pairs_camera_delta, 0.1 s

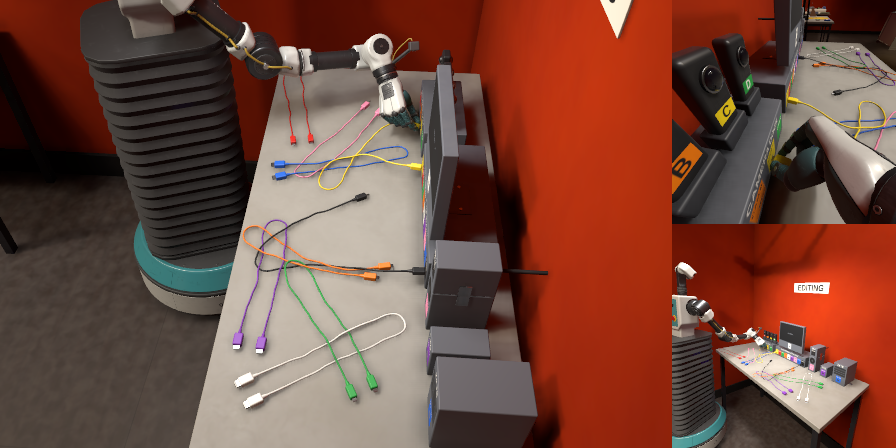R 214 -270 1684, 57 62 54, -19 74 -64, 2, tips 21 35 123, 16 58 126, 6 45 63, -10 43 56, -22 42 51. Base. Camera 1089, 0 -68 -73

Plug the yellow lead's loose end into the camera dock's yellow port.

position x=+7 y=-2 z=+2 rotation rx=+1.1 ry=+2.1 rz=+0.1 grip=-2 thumb thumb_x=+1 thumb_y=+20 thumb_z=-8 index index_x=+4 index_y=-23 index_z=-10 middle middle_x=+0 middle_y=+0 middle_z=+0 ring ring_x=+0 ring_y=+0 ring_z=+0 little little_x=+0 little_y=+0 little_z=+0 | base forward=+0 left=+0 turn_left=+0.0
